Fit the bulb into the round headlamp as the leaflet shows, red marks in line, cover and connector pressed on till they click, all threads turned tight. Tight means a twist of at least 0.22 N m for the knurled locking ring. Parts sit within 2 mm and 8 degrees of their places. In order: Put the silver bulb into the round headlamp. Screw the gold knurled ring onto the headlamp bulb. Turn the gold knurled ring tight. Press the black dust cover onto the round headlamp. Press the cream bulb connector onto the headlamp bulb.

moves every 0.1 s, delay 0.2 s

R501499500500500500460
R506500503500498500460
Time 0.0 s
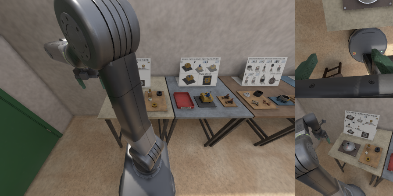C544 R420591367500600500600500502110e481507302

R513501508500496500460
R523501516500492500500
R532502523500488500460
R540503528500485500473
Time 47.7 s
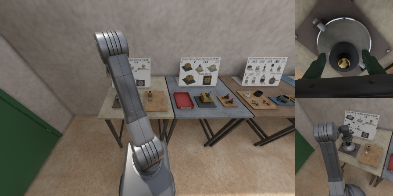C544 R449647414500600501562500579073e468527346

R502478498500485500500
R503470498500479500500
R508471499500478500479
R515477499500479500500
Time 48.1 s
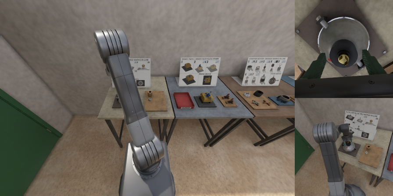C544 R450642413500600500552500585073e469525344

R525486499500478500500
R536495499500474500500
R544501498500470500500
R548503498500467500500
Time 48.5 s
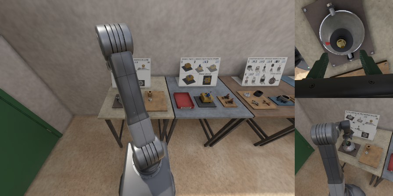C544 R456632414500600500521500598052e474521339

R550503498500465500500
R550504497500464499500
R550505498501465499500
R549506498501465500500
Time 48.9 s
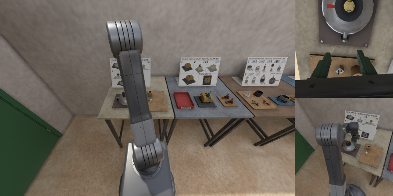C544 R476633413499600500474500597052e483519340

R545510498500468500500
R537517498500474499500
R527524499500482499500
R518529499
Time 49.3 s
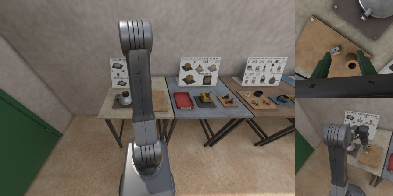C544 R496637413499600500430500572052e491519342

R510527498
R504520498
R501511499
hold
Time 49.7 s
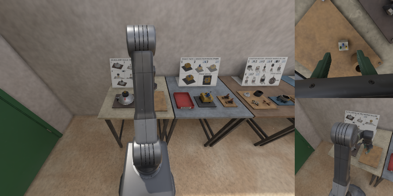C544 R505648413500600500420500560052e494523349

hold
hold
hold
hold
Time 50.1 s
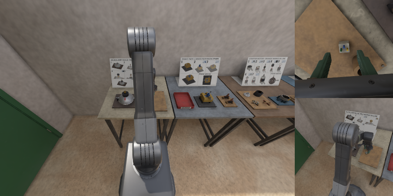C544 R505651413500600500420500560052e494525351

hold
R499500499
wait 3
R500507499
R501516499
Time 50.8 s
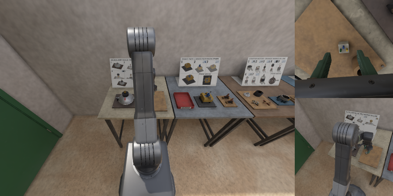C544 R505651413500600500420500560052e494525351

R501522500
R500523499
R500520499
R500515499
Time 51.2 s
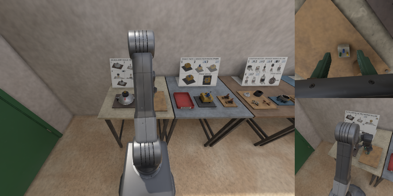C544 R505659413500600500420500560052e494528355

R500507499
hold
hold
R500500499500500500460
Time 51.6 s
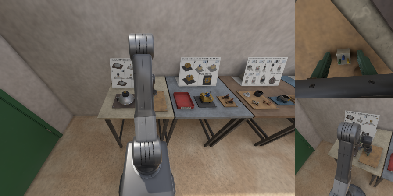C544 R505664413500600500420500560052e493531359

R500500499500500500460
R500499499500500500460
R500499499500500500460
R500499499500500500475
hold
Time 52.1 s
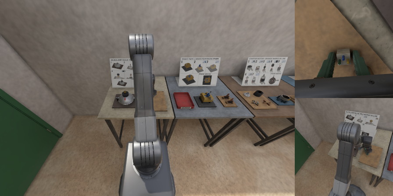C544 R505664413500600500420500560025e493531359

R500498500
R500491500501503500500
R500483499501509500500
R500472498500520500500
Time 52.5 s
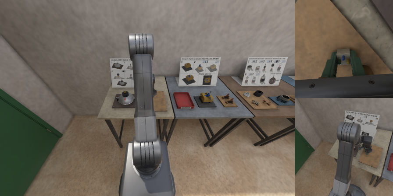C544 R505664413500600500420500560025e493531359

R500464499499529500500
R500461500500533500500
R499461499500534500500
R494462499500535500500
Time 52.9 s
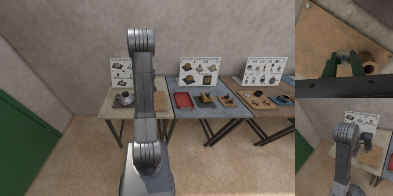C544 R505651413500600500444500583025e494526352

R488464499500535500500
R479470500500534500500
R472477500500534500500
R466487500500534500500
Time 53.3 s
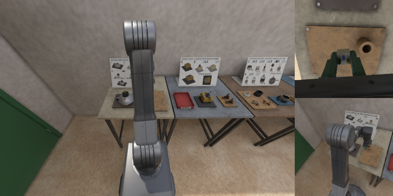C544 R501635413500600500492500600025e493519342

R462493499500535501500
R461497499500535501500
R461499500500535501500
R461500500500535500500
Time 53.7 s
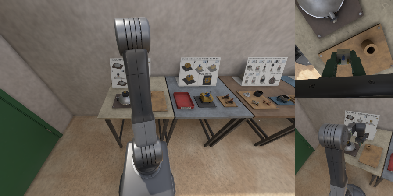C544 R486630413500600500542500591025e488517338

R461499499500535500500
R461499499500535501500
R461499499500535501500
R462500500500534500500
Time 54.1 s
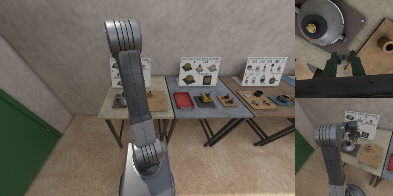C544 R469630413501600500582500558025e481518338

R465500500500532500500
R473501499500525501500
R482503499501516501500
R491506499501508501500
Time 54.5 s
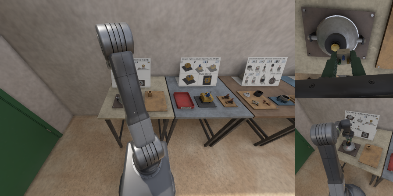C544 R454631414501600500599499513025e474521339

R497507499
R500504499
hold
hold
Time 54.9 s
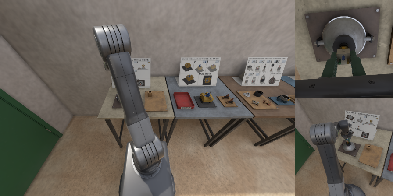C544 R450633413500600500600500502025e471522340

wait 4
R502499499
hold
hold
hold
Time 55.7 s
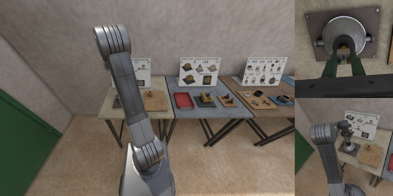C544 R450633413500600500600500502025e472522340

R500503499
R500507499
R500508499
R501507499
R501507499
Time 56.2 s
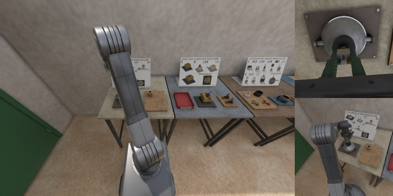C544 R450635413500600500600500502025e471522341

R501507499
R501508499
R501510499
R501511499
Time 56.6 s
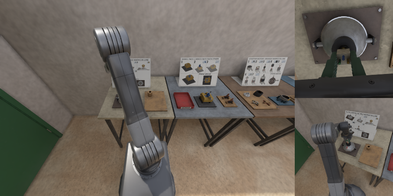C544 R450637414500600501600500502025e470523342

R501511499
hold
hold
R501506499
